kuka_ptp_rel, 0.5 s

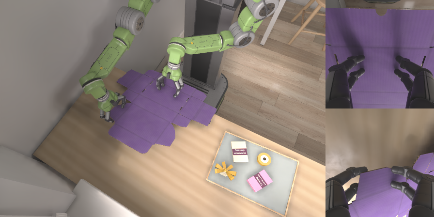R joints -2 28 38 22 153 110 -33, 619 -140 71, -5 14 -99, -100 0 5, 47, tips 18 -32 130, 18 31 130, -18 31 130, -18 -33 131. L joints -44 -25 27 99 18 -103 -14, 368 2 17, 36 -1 -93, 0 100 -1, 70, tips 18 44 146, 18 -43 146, -18 -45 147, -18 45 146. Torso joints 722. Base. Camera 878 337 1055, -35 -27 -90, -50 86 -6

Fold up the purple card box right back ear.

R: PTP_REL {A1 -0.04, A2 -2.36, A3 -0.72, A4 4.87, A5 -1.20, A6 2.18, A7 -0.80}
R: GRIP(47.7)
R: SET_index({index_x 0.0, index_y 0.5, index_z 1.1})
R: SET_ring({ring_x 0.0, ring_y 1.7, ring_z -0.8})
L: PTP_REL {A1 7.52, A2 7.40, A3 2.15, A4 -7.16, A5 18.79, A6 -16.79, A7 0.86}
L: GRIP(75.7)
L: SET_index({index_x 0.0, index_y -2.0, index_z -0.2})
SET_torso({t1 1.8})
